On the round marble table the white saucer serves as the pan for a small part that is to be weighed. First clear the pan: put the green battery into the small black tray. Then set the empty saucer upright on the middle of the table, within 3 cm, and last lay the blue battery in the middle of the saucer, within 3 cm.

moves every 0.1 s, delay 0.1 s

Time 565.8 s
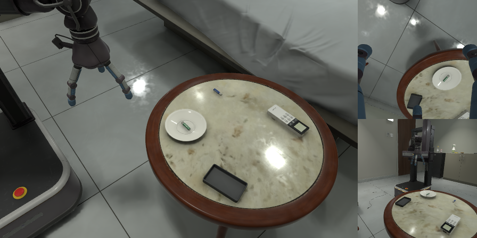C549 R448617380500600500576500565142t500418647i571541647m429541647e423555379

hold
R505500502500500497500t500506500i495497500m505497500
R512499504500500493500t500512500i490494500m510494500
R523498508501500488500t500511500i490494500m510494500
R532496511501500483500t500509499i491495499m509495499
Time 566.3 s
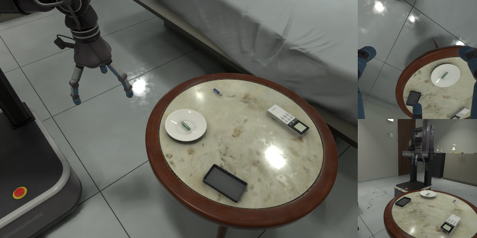C549 R453616382509600500576493565124t500430647i561535647m439535647e422555380

R542494515501500480500t500506500i491495500m509495500
R548491518502501480500t500505500i490495500m510495500
R554491519502501484500t500506500i490494500m510494500
R556493519502500489500t500507500i490494500m510494500
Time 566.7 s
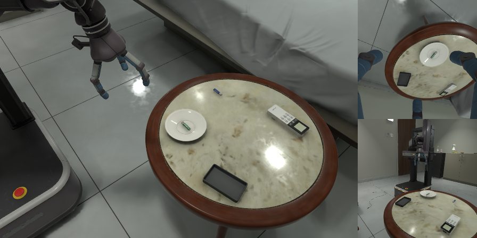C549 R468614387529596502573477564105t500436647i551530647m449530647e425555384

R558496520501500494500t500508500i490494500m510494500
R558498520501500497500t500508500i490494500m510494500
R559499520t500508500i490494500m510494500
R559499520502500499500t500508500i490494500m510494500
